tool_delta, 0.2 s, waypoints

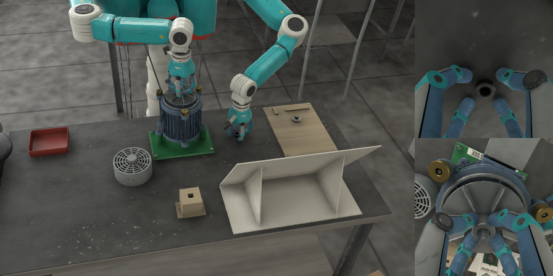R -54 881 1156, -1 100 0, 98 1 -18, 20, tips 0 -17 123, 16 0 123, 0 17 123, -17 0 123. L 152 1106 1204, -1 100 0, -98 -1 -21, 40, tips 0 28 124, 27 0 123, 0 -25 123, -27 0 123. Base. Camera 1118, 2 69 73, 100 -4 0

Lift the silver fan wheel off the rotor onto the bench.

R500500493500500500485t500519489i474500484m500474484r528500483 L499499502500500500503t500500501i502500501m500499501r497500501
